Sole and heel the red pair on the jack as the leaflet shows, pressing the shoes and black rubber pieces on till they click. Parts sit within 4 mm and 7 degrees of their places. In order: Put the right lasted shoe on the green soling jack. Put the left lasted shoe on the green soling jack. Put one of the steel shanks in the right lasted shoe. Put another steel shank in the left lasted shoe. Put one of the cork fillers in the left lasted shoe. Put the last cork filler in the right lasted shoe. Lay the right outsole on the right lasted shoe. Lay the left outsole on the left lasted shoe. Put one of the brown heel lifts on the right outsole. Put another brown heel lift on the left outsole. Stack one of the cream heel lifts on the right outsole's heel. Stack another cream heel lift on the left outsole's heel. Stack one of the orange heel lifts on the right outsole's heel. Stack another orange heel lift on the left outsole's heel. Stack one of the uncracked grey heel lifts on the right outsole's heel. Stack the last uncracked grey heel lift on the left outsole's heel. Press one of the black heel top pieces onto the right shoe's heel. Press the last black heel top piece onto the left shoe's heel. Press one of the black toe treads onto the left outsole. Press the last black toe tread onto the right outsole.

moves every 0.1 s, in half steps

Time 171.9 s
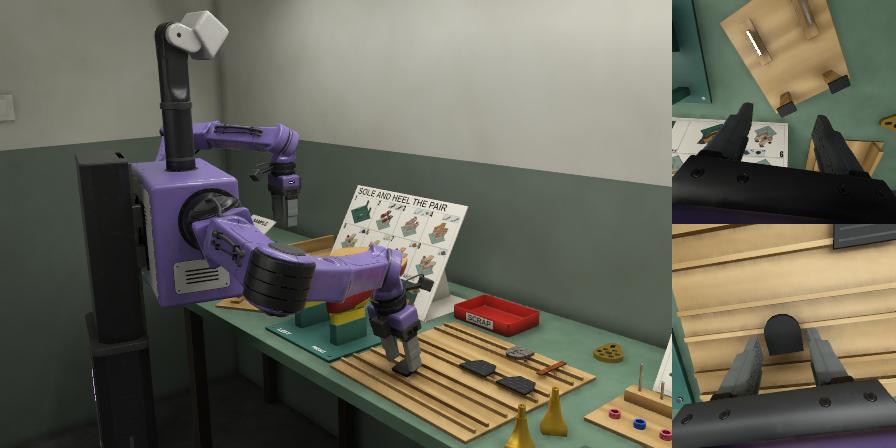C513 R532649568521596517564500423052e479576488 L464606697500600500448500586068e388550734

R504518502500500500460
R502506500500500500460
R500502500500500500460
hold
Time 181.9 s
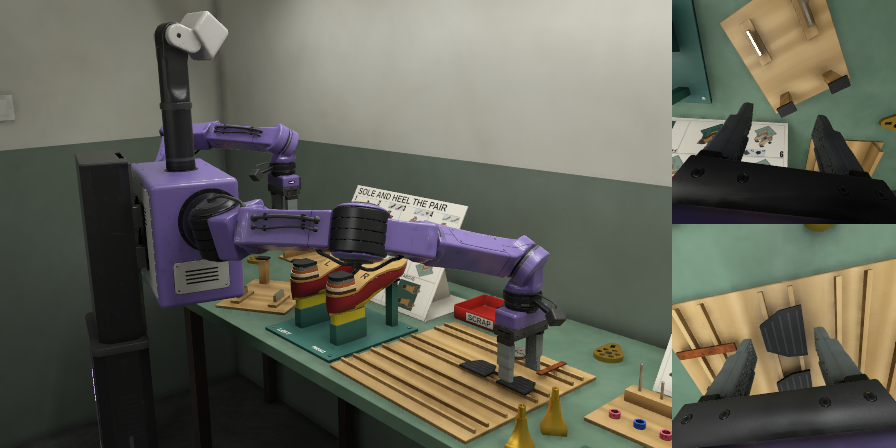C513 R583647547500600500420500440067e509568516 L463606697500600500448500586068e388550734

R502536500
R500520500500500500460
R500506500500500500460
R500502502500500500460
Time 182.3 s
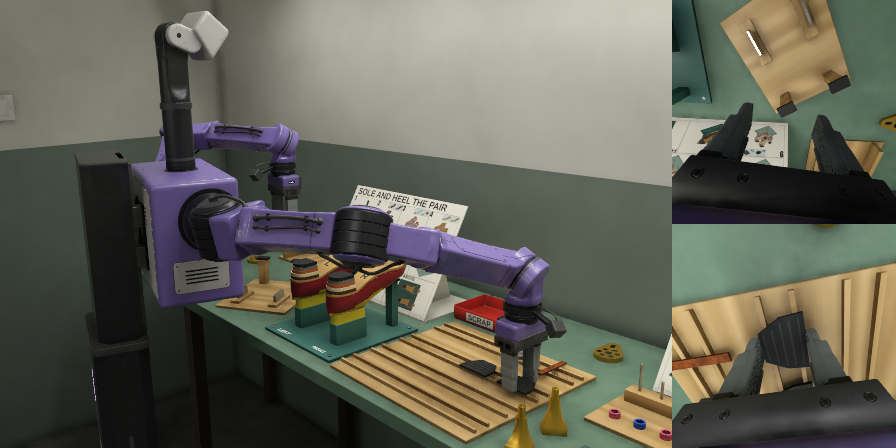C513 R584651547500600500420500440049e510569517 L463606697500600500448500586068e388550734

R500502500500500500490
R500502500500502500490
R500502500500514500490
R500502500500530500500
R500502500500550500500
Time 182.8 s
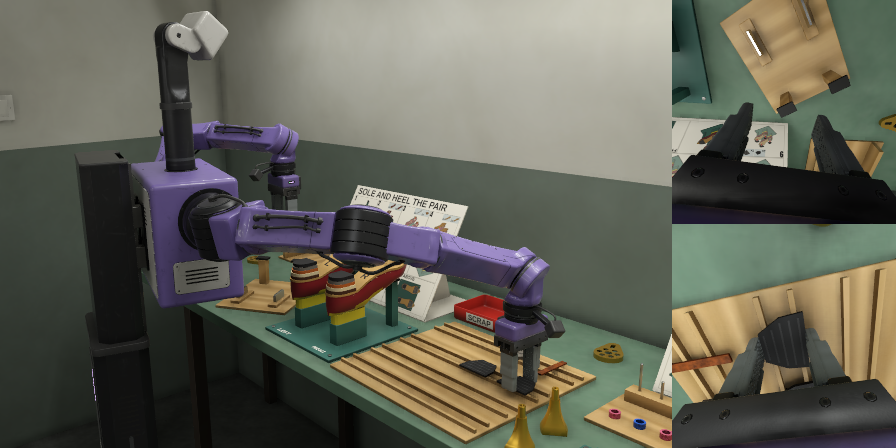C513 R584651547500600500417500444049e510569517 L463606697500600500448500586068e388550734

R500500500500564500500
R500500500500566500500
R500496500500560500500
R500472500500538500500e497494494
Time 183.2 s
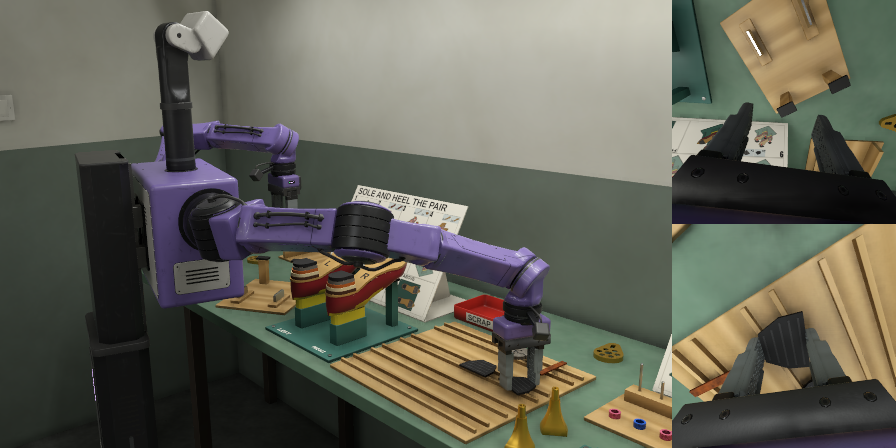C513 R584651547500600500403500474049e510568517 L464606697500600500448500586068e388550734

R498444504e491486487
R486412519e486470481
R472398540500498500500e485460483
R454402568500492500500e483456485
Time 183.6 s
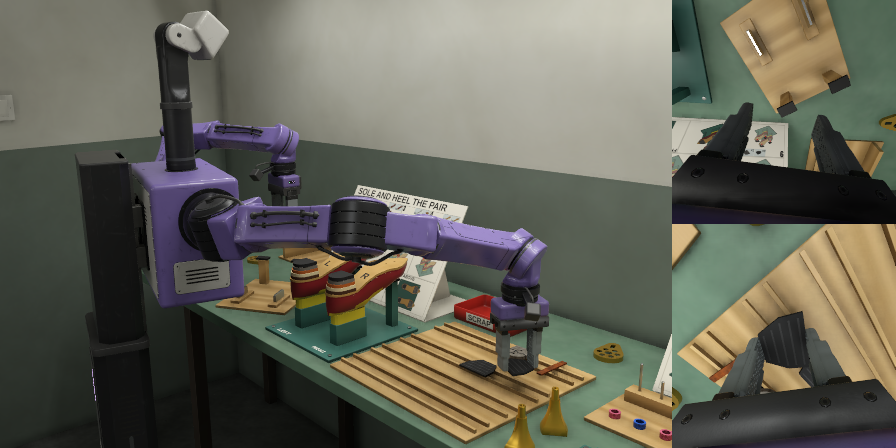C513 R582640549501600500402501482049e508564515 L464606697500600500448500586068e388550734

R438416591500488502500e487462491
R427430606500486502500
R422438612500484502500
R422442616500484500500
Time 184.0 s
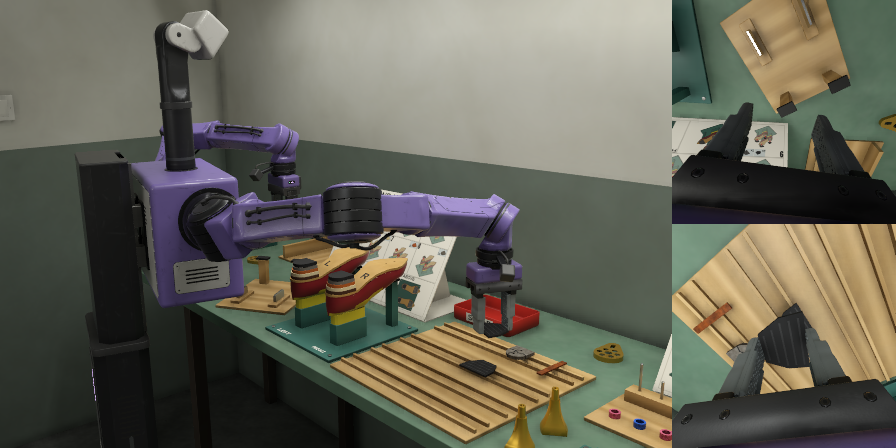C513 R572628564500600500403500476049e506558514 L464606697500600500448500586068e388550734

R420442616500484500500
R420444618500484502500e507466531
R420444616500484502500
R420446616500484502500
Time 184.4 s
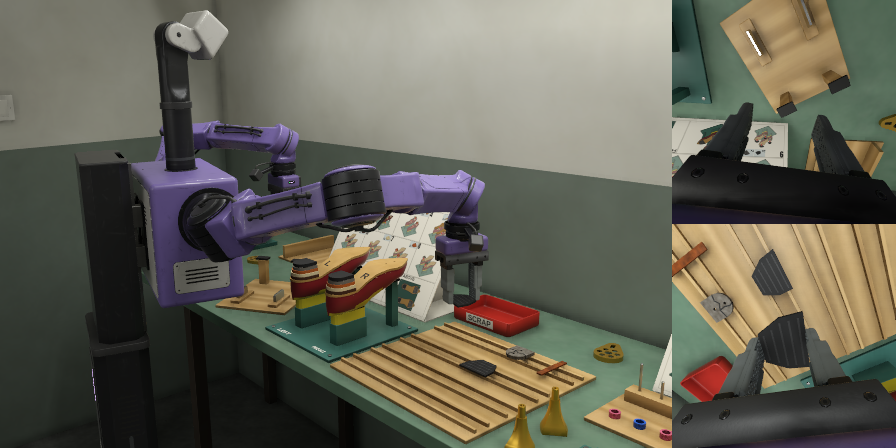C513 R560619582500600500405500468049e507552518 L463606697500600500448500586068e388550734

R420446616500484500500
R420448618500484500500
R420452618502484500500e510458565
R419462620502484502500e512464573
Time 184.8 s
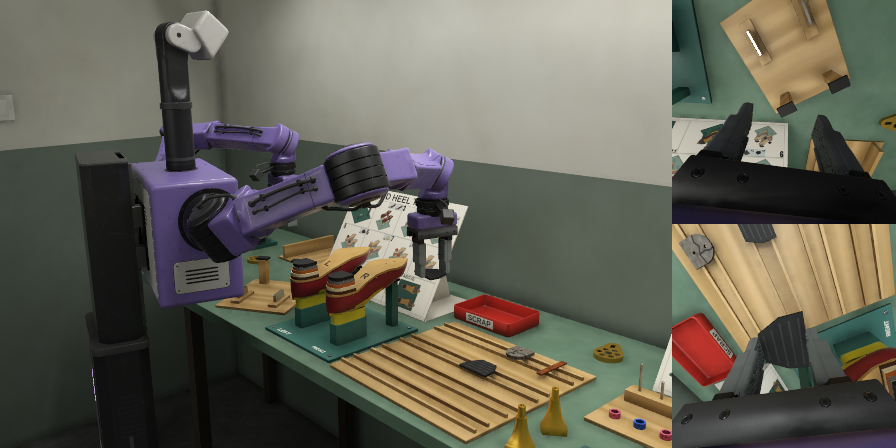C513 R548611600501600499408500460049e509545527 L463606697500600500448500586068e388550734

R417472621502484502500e511470579
R415482623500484502500e510472589
R415488623500484500500e508476595
R415494623500484500500e506480599
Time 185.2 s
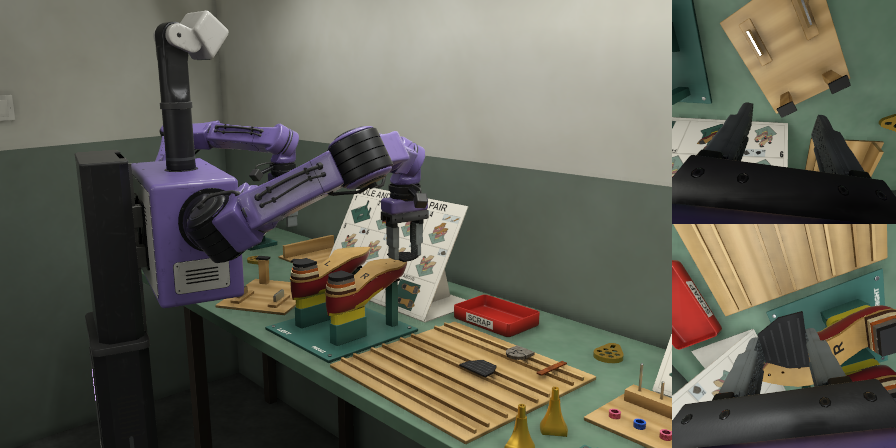C513 R535607619500600499412500452049e510540540 L464606697500600500448500586068e388550734

R415498623502484500500e501484602
R415500623502484500500e495486608
R415502623502484500500e490492612
R415500625502484500500e484496615
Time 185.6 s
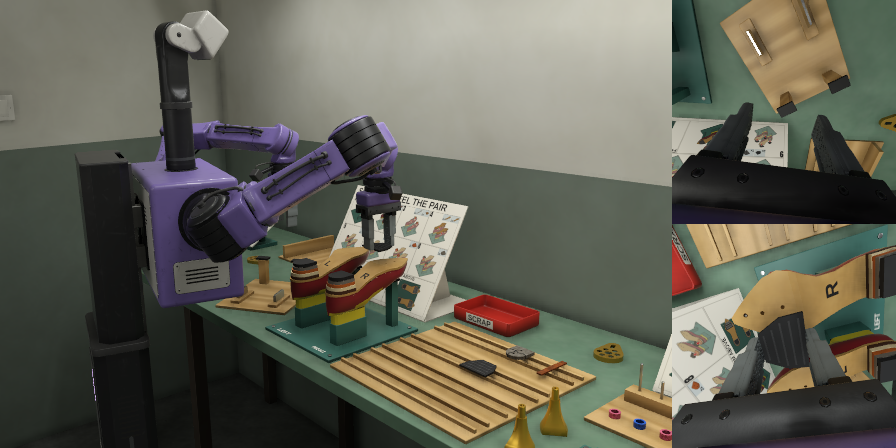C513 R522607639500600499417500444049e510537557 L464606697500600500448500586068e388550734

R417504621502484500500e480502613
R431518600502488500500e484512595
R450534572502490500500
R472532540
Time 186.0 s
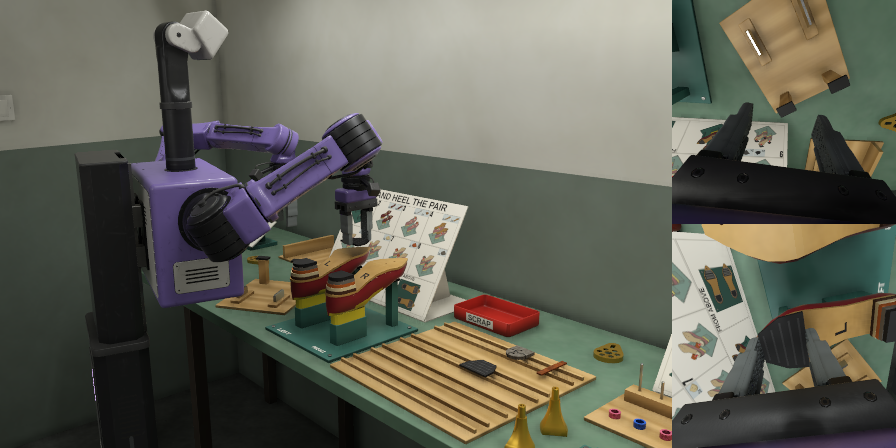C513 R510609655500600499421500438049e507538573 L463606697500600500448500586068e388550734

R488520517
R497508506
hold
hold
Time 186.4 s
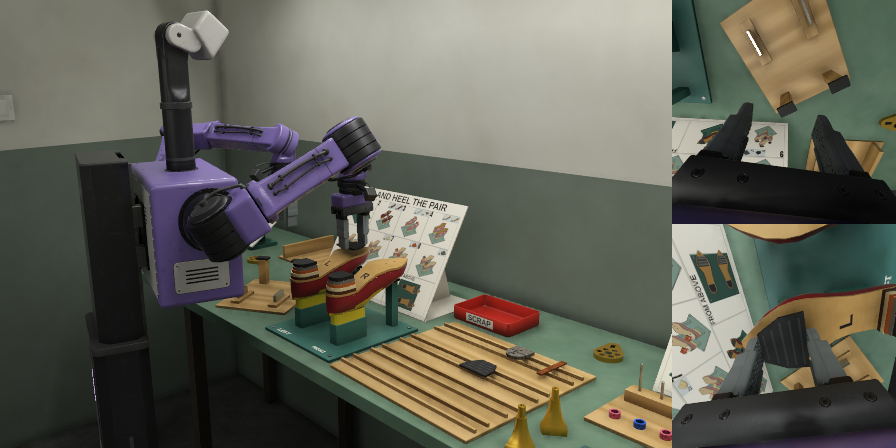C513 R508612658500600500422500437050e507540575 L464606697500600500448500586068e388550734

R500500500
hold
R500504496498500500500
R501508494498502500500
R501512494
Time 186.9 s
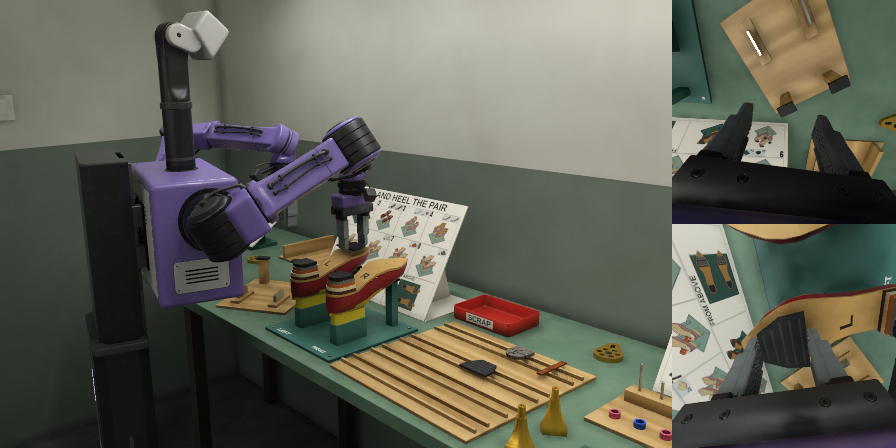C513 R508612657500600500422500438051e507540576 L463606697500600500448500586068e388550734

R500514496
R500514498
R500514500
R500510500
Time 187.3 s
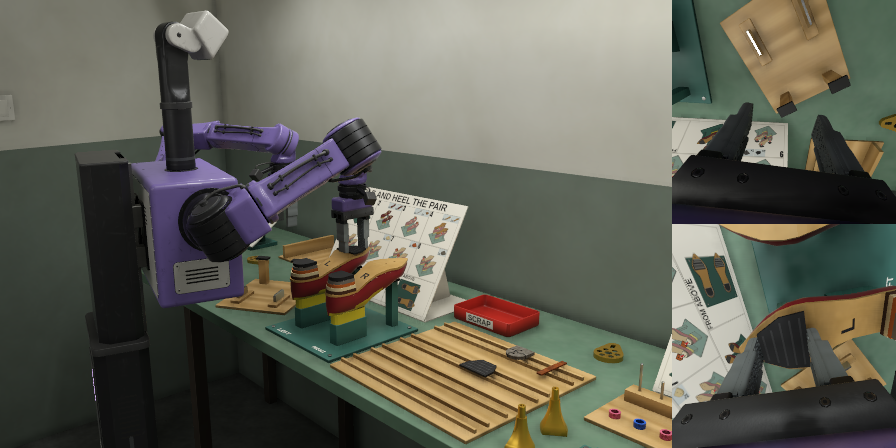C513 R508614657500600499421500438051e507540576 L463606697500600500448500586068e388550734

hold
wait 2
R500514500
R500522500
R500528500
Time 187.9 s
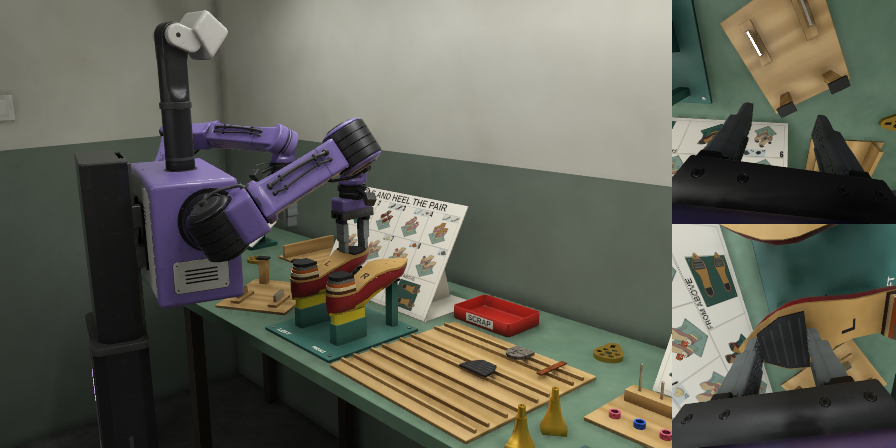C513 R508614657500600500421500438051e508540576 L463606697500600500448500586068e388550734

R500534500
hold
hold
R500520500
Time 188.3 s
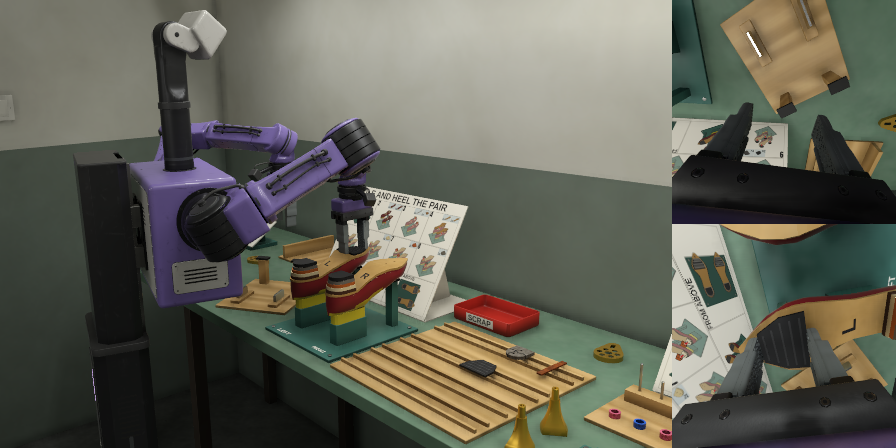C513 R508615657501600500421501438051e508541576 L463606697500600500448500586068e388550734

R500508500
R500506500
hold
hold
hold
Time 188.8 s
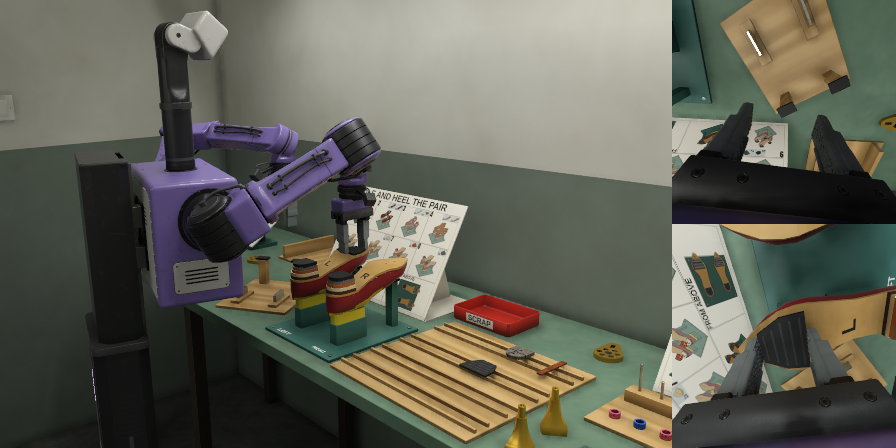C513 R508615657501600500421500438051e507540576 L463606697500600500448500586068e388550734

R500502500
R500500500498500500511
hold
hold
R500498500
